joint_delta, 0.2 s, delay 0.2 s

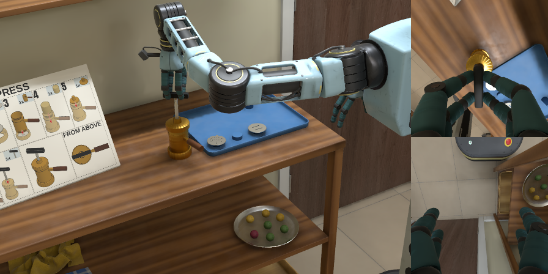R joints 22 9 -39 104 22 -115 -45, 406 -63 -25, 0 0 -100, 0 100 0, 112, tips 19 -66 131, 19 66 131, -19 66 131, -19 -66 131. L joints 73 82 -56 84 -95 107 -31, 428 532 198, -1 1 -100, 85 -53 -1, 7, tips 19 10 130, 19 -13 131, -19 -13 131, -19 11 131. Torso joints 649. Base. Camera -991 1034 948, 79 -33 -51, -41 -91 -5

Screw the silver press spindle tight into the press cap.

R500500500499500500500500 L486503493499502479498493t500477487i500537474m500535476r500465476 B500500500
